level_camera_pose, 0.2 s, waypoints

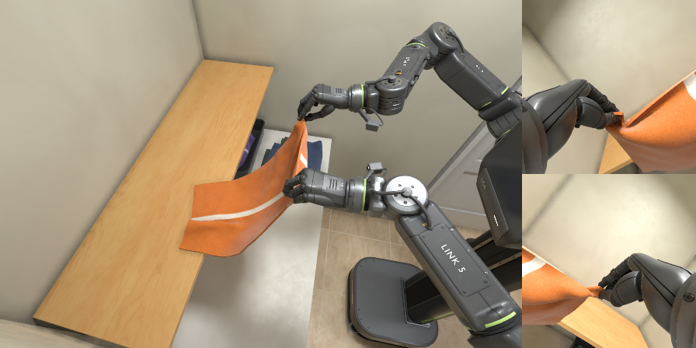R 90 457 514, -67 74 5, -73 -67 16, 0, tips 13 28 104, 21 41 105, 6 40 106, -9 36 47, -18 35 43. L 45 458 295, -64 74 21, 73 67 -14, 0, tips 12 -33 104, 20 -40 105, 5 -39 105, -8 -36 47, -18 -35 42. Base. Camera 1134, -2 81 59, 100 3 0
R523614379433574505427433516000t500500500i500500500m500500500r500500500l500500500 L511615324436574521573567486000t500500500i500500500m500500500r500500500l500500500 B500500500

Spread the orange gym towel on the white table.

R522614378433574505427433515000t506542473i490479488m495479484r500499500l501499501 Lt507459472i491521488m497520485l501501501 B451506492
